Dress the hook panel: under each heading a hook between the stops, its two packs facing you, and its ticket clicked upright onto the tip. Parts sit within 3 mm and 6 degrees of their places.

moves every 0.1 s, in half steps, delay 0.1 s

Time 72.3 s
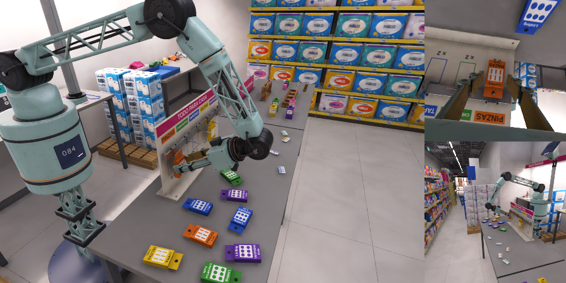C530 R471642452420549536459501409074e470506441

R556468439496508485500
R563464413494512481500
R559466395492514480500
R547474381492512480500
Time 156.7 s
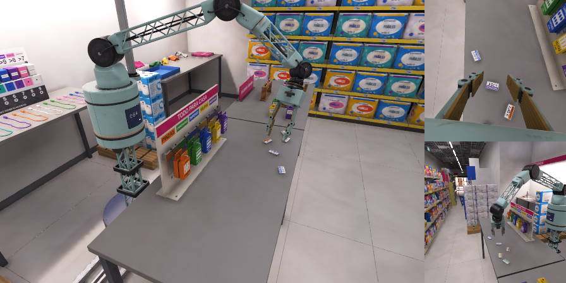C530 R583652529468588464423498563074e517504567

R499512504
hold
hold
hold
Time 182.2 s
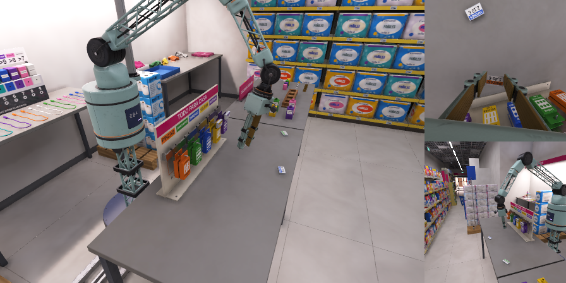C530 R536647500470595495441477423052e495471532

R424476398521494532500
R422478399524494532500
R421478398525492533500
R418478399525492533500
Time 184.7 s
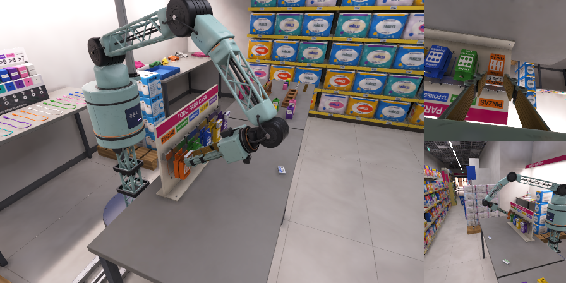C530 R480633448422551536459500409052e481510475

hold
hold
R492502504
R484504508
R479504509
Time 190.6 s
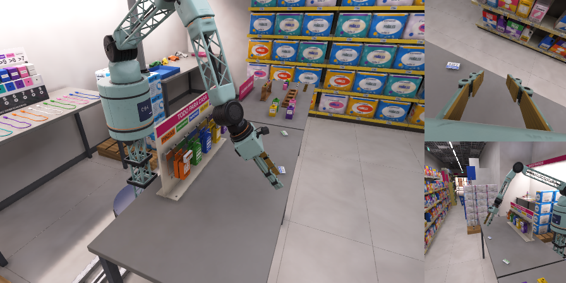C530 R563654446558581496492501400072e473484495

B500564500
B500560500
B500555500
B500548500
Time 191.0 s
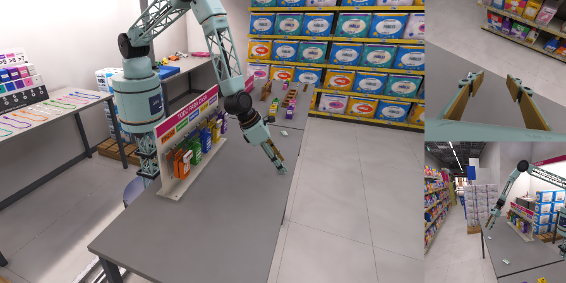C530 R574654470558581495491500400072e484484520

B500539500
B500529500
B500518500
B500508500
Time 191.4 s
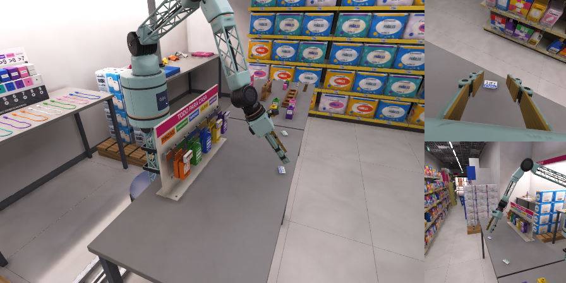C530 R581654486558581495491500400072e491484536

hold
hold
R500500500500498500500
hold
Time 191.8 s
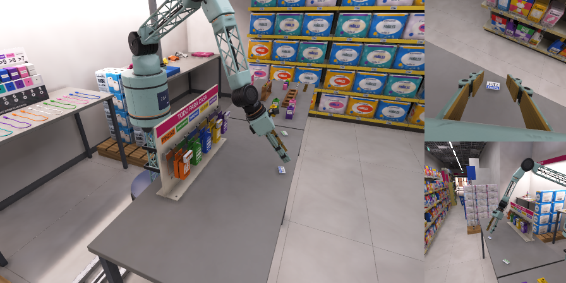C530 R582654488558581495491500400072e492484537

hold
R500520500
R499540502
R502566501500502500500
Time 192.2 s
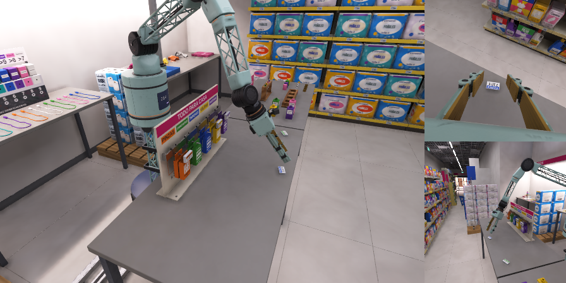C530 R582655488558581495492500400072e492485537

R502574501
R500568500
R500552500
R499532502
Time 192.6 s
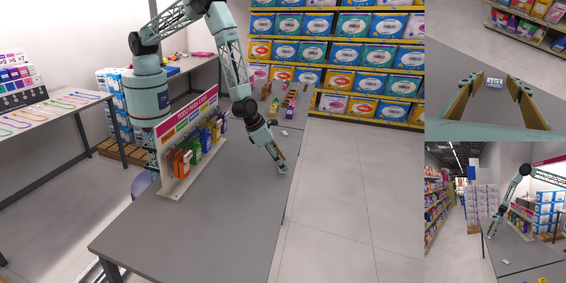C530 R582670488558581495492500400072e495497534

R500516500
R500508500
hold
hold
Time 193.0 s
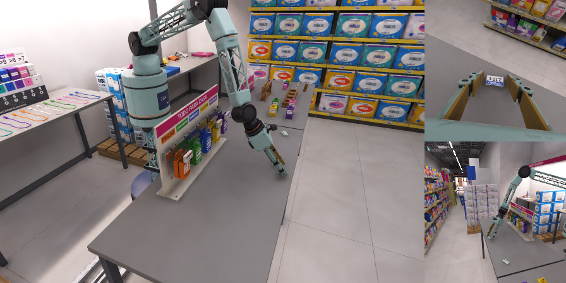C530 R582674488558581495491500400072e496501533

hold
R498500499500500500460
R500500500500500500460
R500500500500500500460
hold
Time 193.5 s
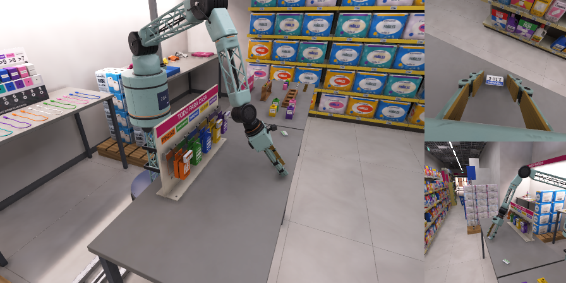C530 R582674488558581495491500400072e496501533

R500500500500500500460
R500500500500500500490
R500500500500500500490
R500500500500500500490
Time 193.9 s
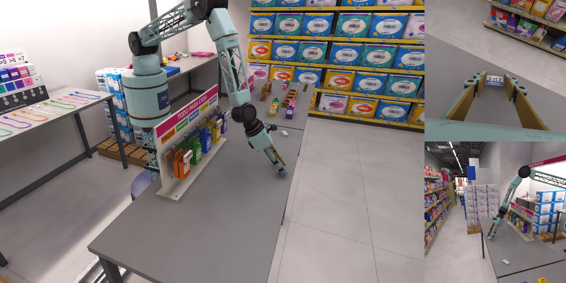C530 R582674488558581495491500400052e496501533

R500498500
R497492500
R494480501501500498500
R482456501513498492500
R464436501525498489500
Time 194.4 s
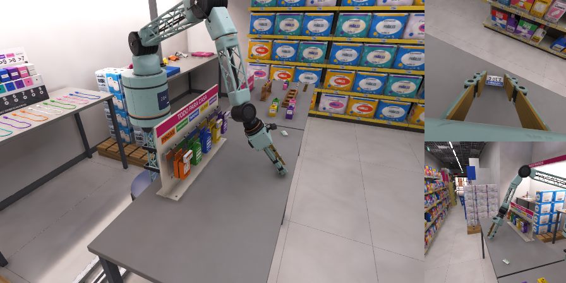C530 R581672488559581495491500400052e496499533

R446432503537494490500
R436442506543490492500
R432452505544488497500
R428454504544486504500
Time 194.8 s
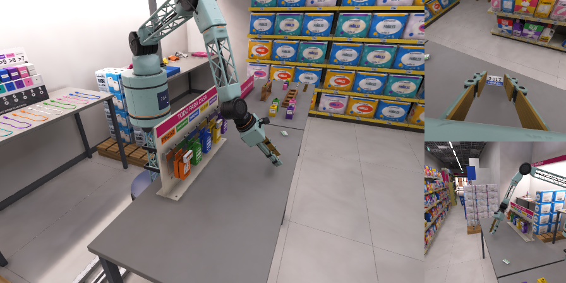C530 R570658489563576515494525403052e480492523

R424456506542484513500
R419462506540482524500
R416462506534480535500
R416464506529478546500
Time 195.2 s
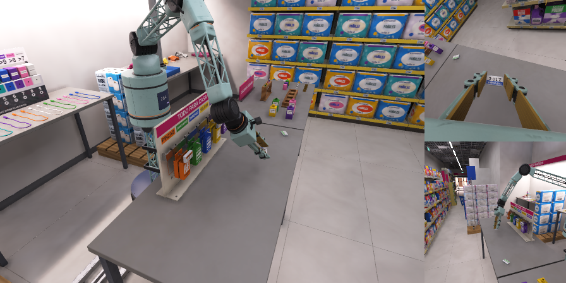C530 R557650490555574539499547412052e473493518

R416466506522478555500
R419470506513480564500
R421472507507482569500
R424474506500484574500
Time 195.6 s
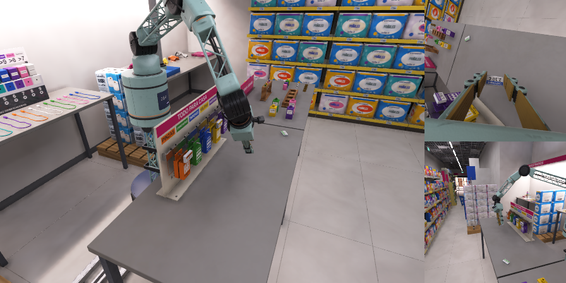C530 R540643492522580556491559420052e474495518

R426476506495486575500
R431478507489488576500
R435480507485490575500
R438482507480490575500
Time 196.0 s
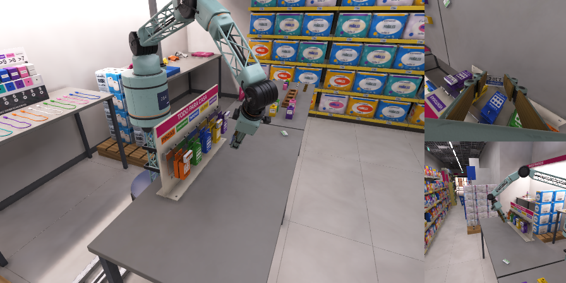C530 R524637493478581554470546417052e486500524

R440484508478490575500
R446486510477490570500
R453490510478490561500
R464492509486492544500
